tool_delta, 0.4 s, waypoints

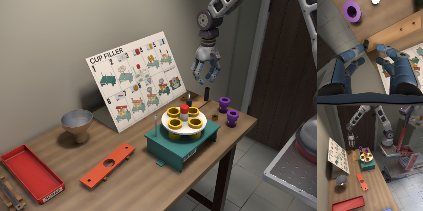R 193 538 1034, 1 100 -2, -93 0 -37, 28, tips 18 -22 147, 18 22 146, -18 22 146, -18 -22 146. Base. Camera 657, 0 55 84, 100 1 0

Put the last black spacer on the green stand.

R487485510500498500501i500500500m500500500r500501500
